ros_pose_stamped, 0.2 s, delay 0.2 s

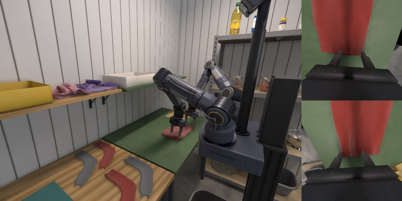R 359 -254 53, 9 -1 -100, 99 -9 9, 60. L 380 -23 54, 10 -1 -100, -99 9 -10, 60. Base. Camera -39 904 585, 56 -79 -27, -82 -58 1
right_pose: {position: {x: 0.3592, y: -0.2542, z: 0.0534}, orientation: {x: 0.737, y: 0.674, z: 0.032, w: 0.033}}
right_gripper: {position: 0.0603}
left_pose: {position: {x: 0.3804, y: -0.0226, z: 0.0536}, orientation: {x: -0.673, y: 0.738, z: -0.035, w: 0.033}}
left_gripper: {position: 0.0601}
base: {forward: 0.0000, left: 0.0000, turn_left: 0.000}

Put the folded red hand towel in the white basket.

right_pose: {position: {x: 0.3632, y: -0.2553, z: 0.0287}, orientation: {x: 0.740, y: 0.672, z: 0.012, w: 0.009}}
left_pose: {position: {x: 0.3843, y: -0.0250, z: 0.0279}, orientation: {x: -0.673, y: 0.739, z: -0.011, w: 0.012}}
